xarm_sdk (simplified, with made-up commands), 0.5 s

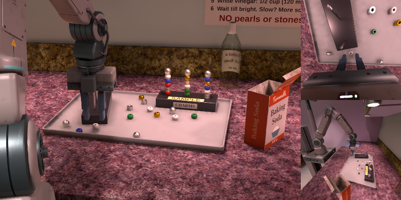R 510 -8 45, 0 0 -100, 4 -100 0, 27. Base. Camera -440 -298 494, 91 14 -39, 15 -99 -1
arm.set_servo_cartesian([509.7, -8.4, 45.2, 179.9, -0.1, 2.2])
arm.set_gripper_position(212)
base.move(0.0, 0.0, 0.0)

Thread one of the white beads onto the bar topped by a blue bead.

arm.set_servo_cartesian([509.8, -8.2, 19.0, 179.9, 0.0, 2.2])
base.move(0.1, 0.0, 0.0)
